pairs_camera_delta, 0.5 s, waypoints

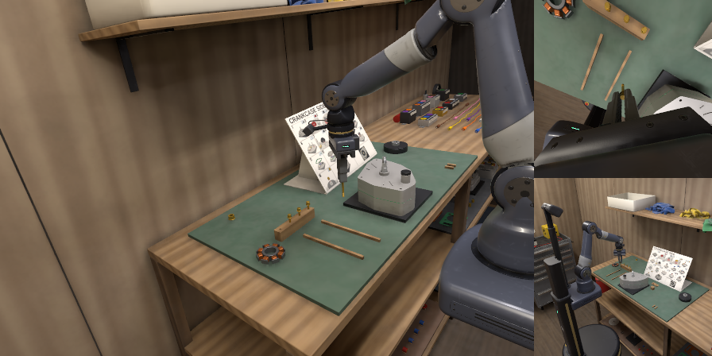R 208 -4 956, 12 91 40, -2 -40 92, 9. Base. Camera 581, -13 -91 -40

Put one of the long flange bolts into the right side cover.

position x=+68 y=-21 z=+2 rotation rx=-4.9 ry=-36.6 rz=-16.7 grip=-9 | base forward=+0 left=+0 turn_left=+0.0
